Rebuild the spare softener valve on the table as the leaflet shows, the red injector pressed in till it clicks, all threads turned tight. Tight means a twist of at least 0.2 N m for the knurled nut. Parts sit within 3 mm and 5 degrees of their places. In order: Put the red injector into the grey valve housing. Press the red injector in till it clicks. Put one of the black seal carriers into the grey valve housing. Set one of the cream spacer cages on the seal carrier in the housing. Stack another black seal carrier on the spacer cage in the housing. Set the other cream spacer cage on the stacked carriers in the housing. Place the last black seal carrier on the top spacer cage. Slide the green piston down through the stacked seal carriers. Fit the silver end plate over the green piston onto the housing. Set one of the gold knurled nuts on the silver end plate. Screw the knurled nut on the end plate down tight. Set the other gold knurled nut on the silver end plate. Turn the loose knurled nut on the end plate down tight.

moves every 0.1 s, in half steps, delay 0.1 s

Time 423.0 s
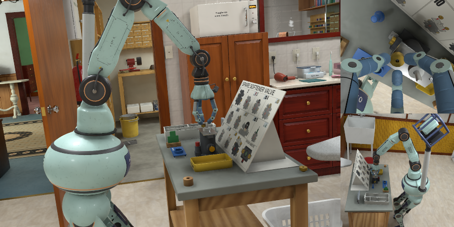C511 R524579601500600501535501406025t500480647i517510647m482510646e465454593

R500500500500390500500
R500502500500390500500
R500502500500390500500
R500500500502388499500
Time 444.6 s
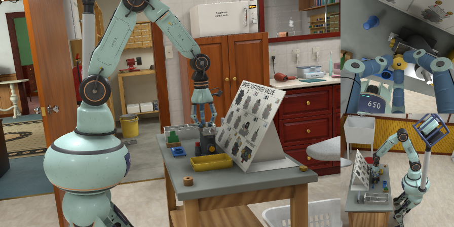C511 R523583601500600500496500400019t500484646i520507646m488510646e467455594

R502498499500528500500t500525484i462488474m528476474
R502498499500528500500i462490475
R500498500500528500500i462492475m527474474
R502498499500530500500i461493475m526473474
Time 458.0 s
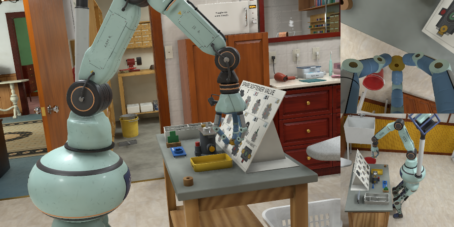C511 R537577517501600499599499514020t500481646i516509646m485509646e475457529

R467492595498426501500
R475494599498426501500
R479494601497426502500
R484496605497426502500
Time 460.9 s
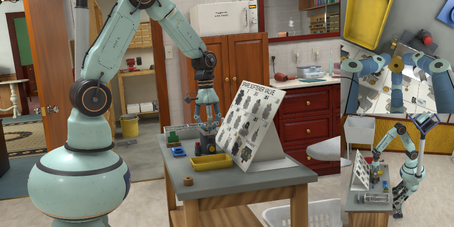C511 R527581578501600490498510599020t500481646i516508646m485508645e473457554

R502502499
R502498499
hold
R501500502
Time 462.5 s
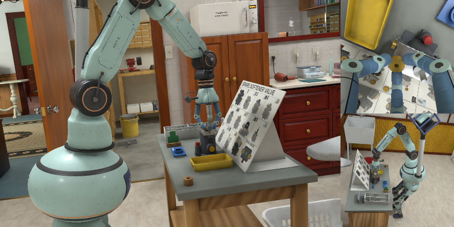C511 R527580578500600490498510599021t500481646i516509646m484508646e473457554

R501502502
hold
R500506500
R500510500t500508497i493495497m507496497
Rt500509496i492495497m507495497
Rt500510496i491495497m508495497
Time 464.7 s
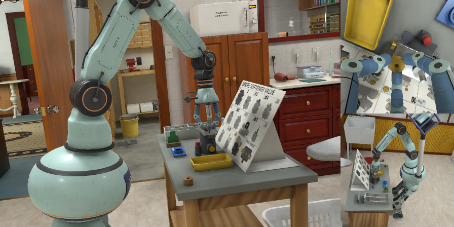C511 R526580578501600490498510599021t500481646i516509647m484508646e473457554

R504502499
R504502502
R501502502
R498502501t500507497i493495496m507495497
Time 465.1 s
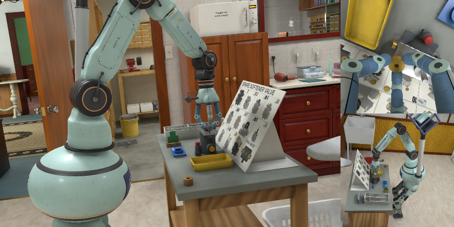C511 R527580578500600490498510599021t500481646i516509647m484508646e473457554

R498506501t500508497i492494496m508495497
R498510501t500509496i491494495m509494496
hold
R498508501i492495496
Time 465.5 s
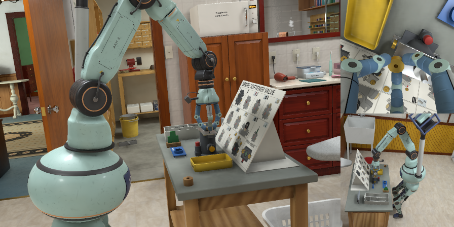C511 R527581578501600490498510599020t500481646i516508646m485508646e473457554

hold
hold
R498502501
R498496501
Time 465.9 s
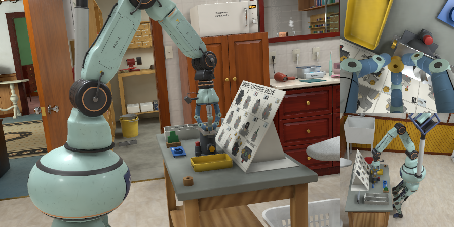C511 R527581578501600490498510599020t500480646i515508645m484507646e473458554

R500496500
R501496502t500509497i494495497m508495496
Rt500507498i496496498m506496497
R500498500
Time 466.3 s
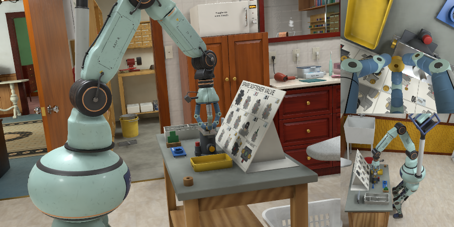C511 R527580578500600490498510599020t500481646i516508646m484508646e473457554

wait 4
R498500501
hold
hold
R500502500
R500504500
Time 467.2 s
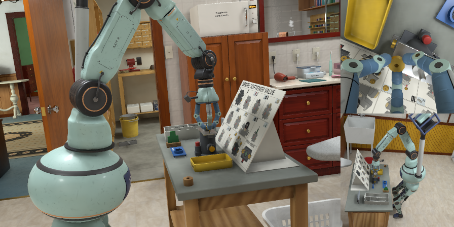C511 R527580578500600490498510599021t500481646i516508646m485509646e473457554

R500504500
R500504500
R499506498
R499506498
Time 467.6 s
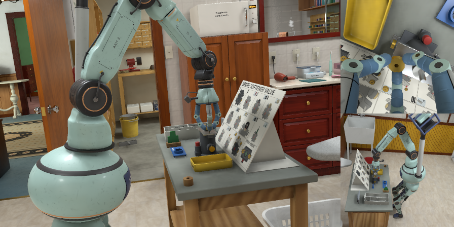C511 R527581578501600490498510599021t500481646i516508646m485509646e473457554

R500506500
R500506500
hold
Ri494497498m506495497
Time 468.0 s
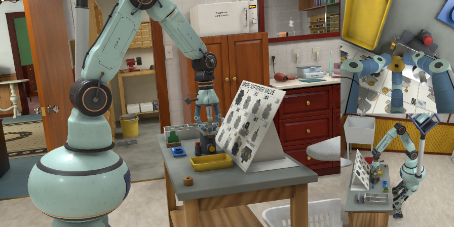C511 R527582578500600490498510599021t500481646i516508646m484509646e474458555

Rt500507497i494497497m507494496
Ri494497498
Rt500505498i496497498m506495497
Rt500502499i499499499m502499499
Rt500499500i501500500m499501500
Rt500497500i503502500m497502500
Rm498501500
Ri502501500
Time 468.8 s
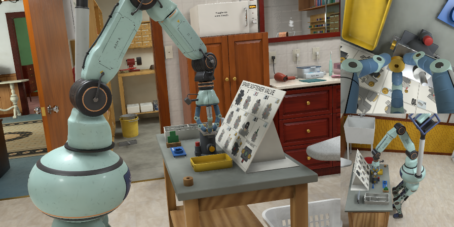C511 R527582578500600490498510599024t500480646i517509646m482510647e474458555

R500500500501500502500
R502496499511500502500m499501500
R503490498520500500500t500499500i500501500
R502490496514502499500
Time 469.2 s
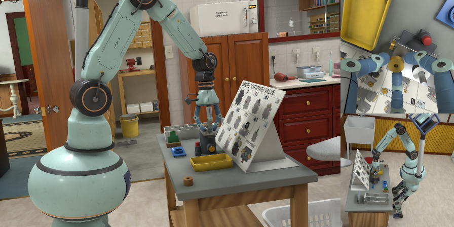C511 R527582579500600493498507600028t500478646i519510646m481511647e474458554

hold
R501500502
hold
Rt500504500i496497500m505497500
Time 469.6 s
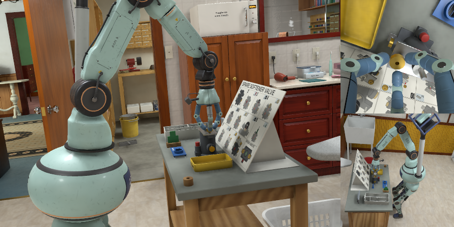C511 R527581578500600500499500600029t500478646i519511646m480511647e472456552

hold
Rt500504500i496497500m505497500
Rt500504500i499500500m505497500
Rt500502500m501500499
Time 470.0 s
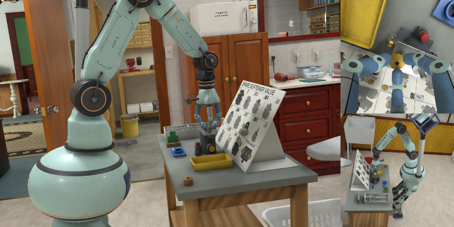C511 R527581578500600500499500600022t500481646i516509647m484509647e472457552

Rt500505498i492495496m508495496
R500502500500506500500i491495496
R500502500500542500500t500505497i491495496m508495496
R500500500500582500500t500505498
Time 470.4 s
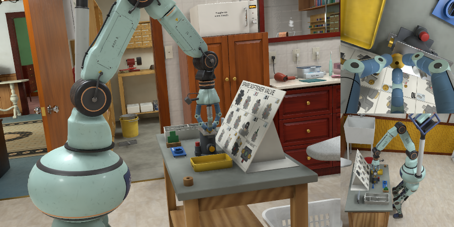C511 R527580578500600500505500600018t500483646i515508646m486508647e472457552

R500502500500600500500i494497498
R499504498500604500500i495497498
R499504498500602500500t500502499i494497497m506495497
R499504498498604501500t500503499i493497497m508494496
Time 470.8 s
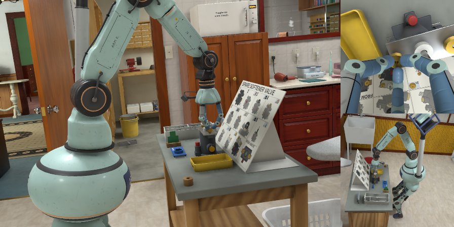C511 R527580578500600500571500571012t500486645i512506645m488508646e472456552

R499504498498604501500t500504498i492496496
R497504500500606500500t500505498i490496495m510493495
R497504500500602500500i489495495m511492494
R498504501500604500500t500506497i488494494m512492493
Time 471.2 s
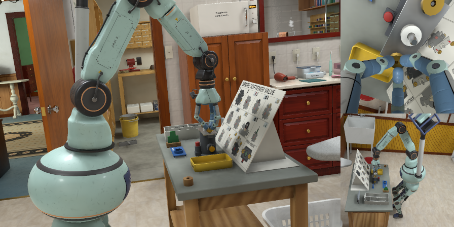C511 R527580578500600500600500501012t500487645i512506645m489508646e472456552

R498504501500604500500t500507496i487494493m513491492
R498504501500604500500t500508496i487493492m514491491
R498504501500606503500t500509496i486493492m515490491
R500504503501602502500t500510495i485492491m516489490
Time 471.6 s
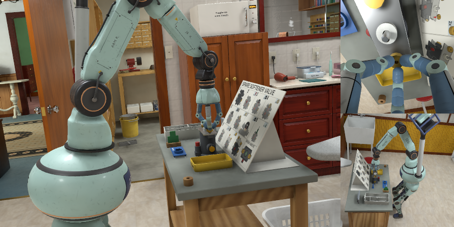C511 R527580578500600500572500430012t500486645i512506645m489508646e472456552

R498504504500604500500i483491490m517489489
R500504503500604500500t500511494i483491489m518488488
R500504503498604501500t500512493i482490488m519487487
R501504504498604501500
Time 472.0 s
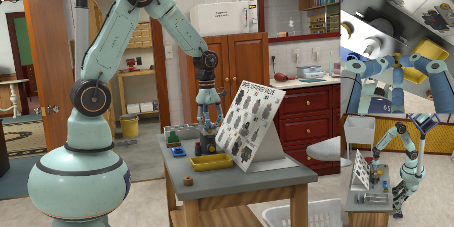C511 R527580578500600500503500400011t500487645i512506645m489508646e472456551

R501504504500606500500
R501504504500598500500
R502504503500562500500
R502504503
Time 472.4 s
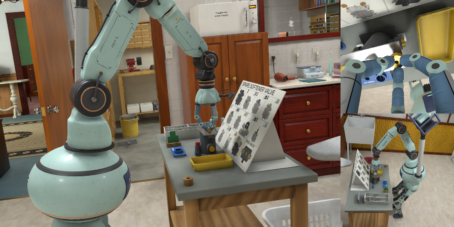C511 R527580578499600500436499423011t500487645i512506645m489509646e472456552

hold
hold
R502498503t500510494i483491489m517488488
R502492503502494499500t500504498i491496495m508493494
R502490503502454499500t500496501i502502500m497499499
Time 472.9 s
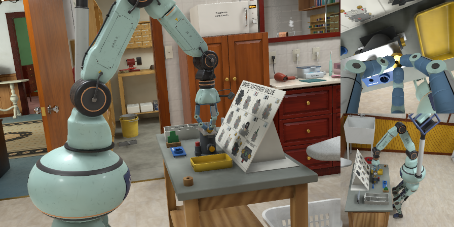C511 R527580578499600500434499425011t500487644i512506645m489509646e472456552

R502490503502412499500t500492502i506504501m494502501
R501496502500394500500m493503502
R500502500500390500500
R500500500501388502500
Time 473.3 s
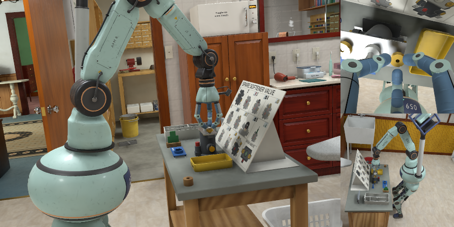C511 R527579578500600500492500400023t500480646i517510646m484509646e472456551

R500500500503388500500
R500500500502392499500
R500500500500392500500
R500500500500390500500
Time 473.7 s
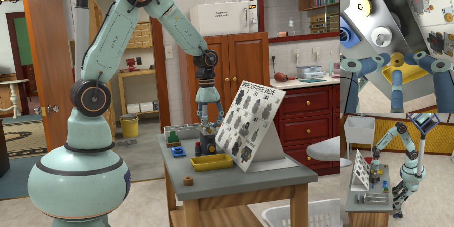C511 R527579578500600500569500427025t500479646i518510646m482510647e471456551

R500500500500390500500
R499500498501388502500
R500500500501390502500
R500500500502390499500
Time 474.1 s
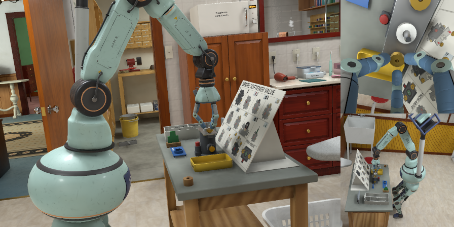C511 R527579578499600500600501503025t500479646i518510646m482510647e472456551

R500500500502390499500
R500500500500390500500
R500502500500390500500
R500502500500392500500
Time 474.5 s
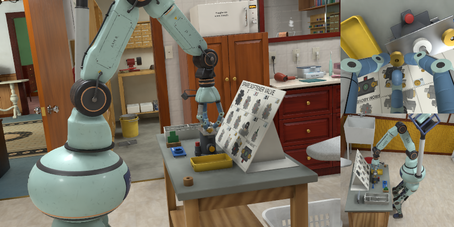C511 R527579578500600500565500576025t500479646i518510646m482510647e471456551

R500500500500388500500
R500498500500388500500
R500500500500392500500
R500500500500390500500
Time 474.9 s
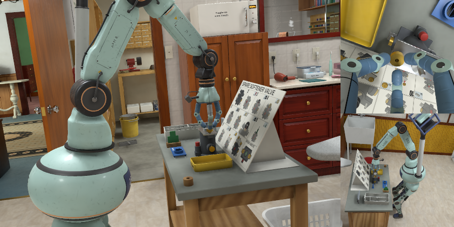C511 R527579578500600500488500599025t500479646i518510646m482510647e471456551

R500500500501388502500
R500500500501388502500
R500500500502390499500
R500500500502388499500
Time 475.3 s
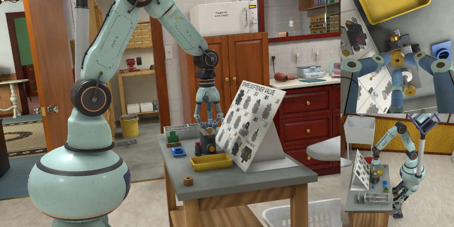C511 R527579578499600500418499557025t500479646i518510646m482510647e472456551

R500500500500390500500
R500500500500390500500
R500500503500408500500
R498500501499452498500
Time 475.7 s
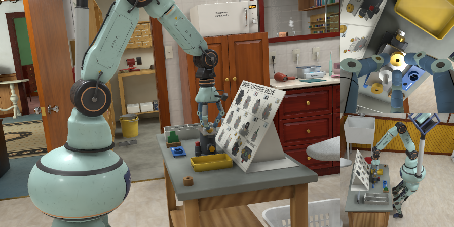C511 R527579578500600500402499479025t500479646i518510646m482510647e472456551

hold
R500500500
hold
hold
R500506497501508502500
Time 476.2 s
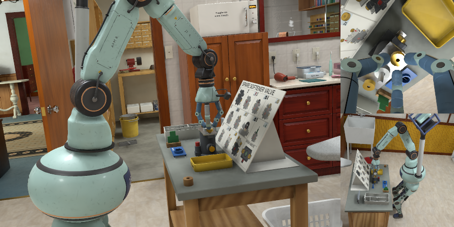C511 R527579579500600499406500467025t500479646i518510646m482510647e471456552

R500510497501516502500
R502510499
R500508500502504499500
hold
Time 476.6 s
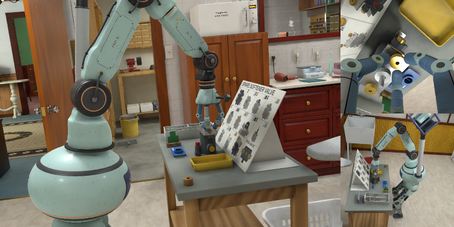C511 R527581578500600500404500474025t500479646i518510646m482510647e473457552

R500500500500500500500
hold
hold
Rt500505500i496498500m505497500
hold
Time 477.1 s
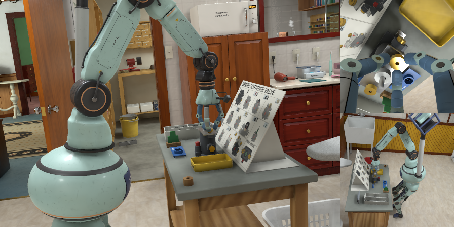C511 R527581578500600500403500474025t500479646i518510646m482510647e473457552

Rt500505500i496498500m503499499
Rt500503499i496498498m506497497
Rt500509495i488493493m514492492
Rt500515492i481489488m521488488
R500502500500508500500t500510495i486492493m515491492
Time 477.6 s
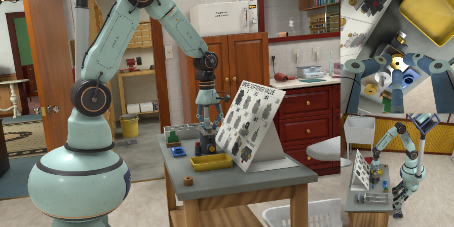C511 R527581578500600500403500474020t500483647i515509646m484509647e473457552

R500502500500546500500t500504498i495496498m508495496
R503504500500588500500i494497497
R503504500500606500500t500502499i493496497m508495496
R502504499498612501500t500503499i492496496m509494495
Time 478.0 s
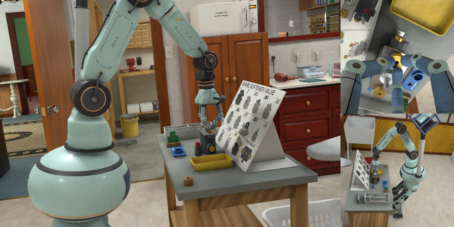C511 R527580578500600500400500507012t500488644i513507645m488508645e472456552

R502504499498610501500t500504498i491495495m510494494
R502504499500610500500t500505498i490494495m511493494
R502504499500610500500t500506497i489494494m512493493
R502504499498610501500t500507497i488493493m513492492
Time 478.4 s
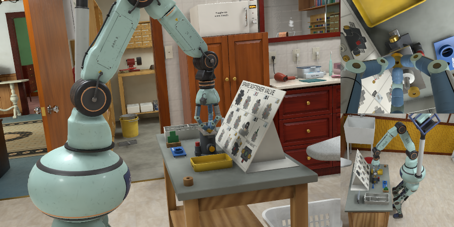C511 R527580578500600501439499579012t500487644i513507645m488507645e472456552

R502504499498612501500t500507496i487493492m514491491
R500504497498612501500t500508496i486492492m515491491
R500504497498612501500t500509495i485492491m516490490
R499504498498612501500t500510495i484491490m517490489
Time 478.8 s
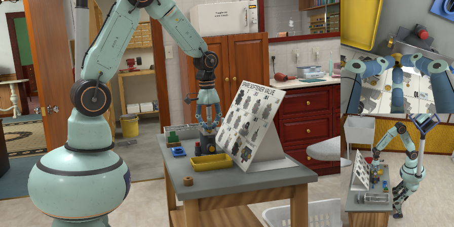C511 R527580578500600500517500599012t500488644i513507645m488507645e473457552

R499504498500610500500t500511494i483491489m518489488
R499504498500612500500i482490489
R499504498498614501500
R499504498498612501500
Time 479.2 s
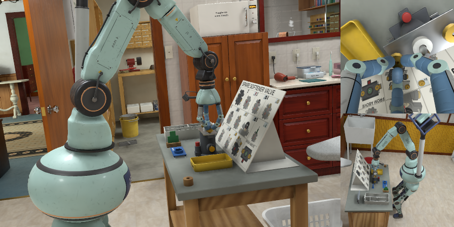C511 R527581578500600501585500553012t500487644i513507645m488507645e472456552

R497504500498612501500
R497504500500610500500
R498504501500612500500
R498504501498612501500
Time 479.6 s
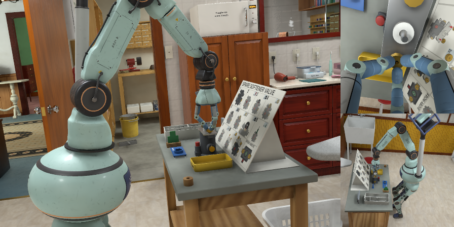C511 R527581578500600500596500473012t500487644i513507645m488507645e472456552

R498504501498612501500
R498504501500610500500
R498504501500612500500
R500504503500612500500
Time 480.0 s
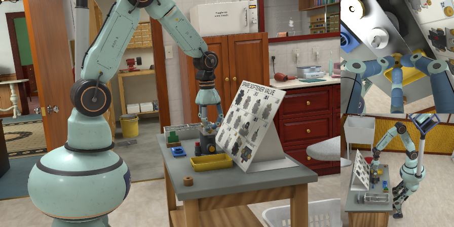C511 R527581578500600500544500410012t500487644i513507645m488507645e472456552

R501504502498612501500
R501504502498612501500
R501504502500612500500
R501504502500604500500
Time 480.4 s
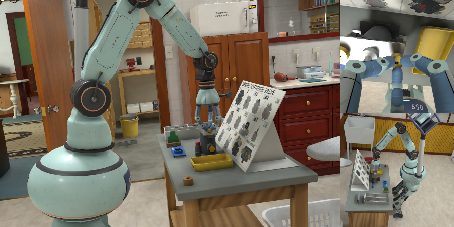C511 R527581578500600500463500407012t500487644i513507645m488507645e473457552

R501504502500566500500
hold
R503504500500504500500
hold
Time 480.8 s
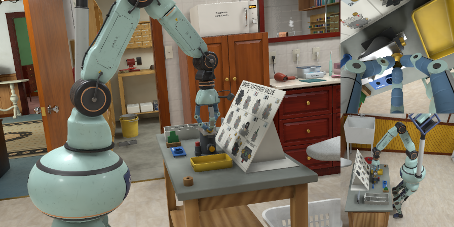C511 R527581578500600500423500436012t500487644i513507645m488507645e472456552

R503502500i483490489
R503496500t500507497i488493493m513492492
R503490500500492500500t500499500i497499498m503498498
R503490500500454500500t500493502i504503501m496503501
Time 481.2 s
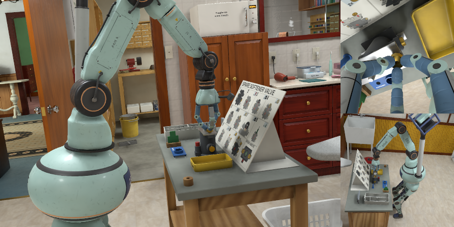C511 R527580578499600500423500436011t500487644i512507645m488507645e472456552

R501492502502414499500t500491502i506503502m494504501
R500498500502394499500t500493503
R500500500500390500500t500497501m497502501
R500500500500390500500
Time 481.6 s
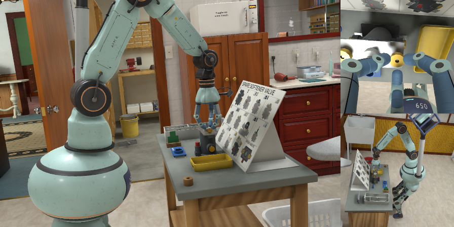C511 R527579578500600500478500403025t500479647i517510647m482510646e472456551

R500500500500390500500
R500500500501390502500
R500502500501390502500
R500502500502390499500
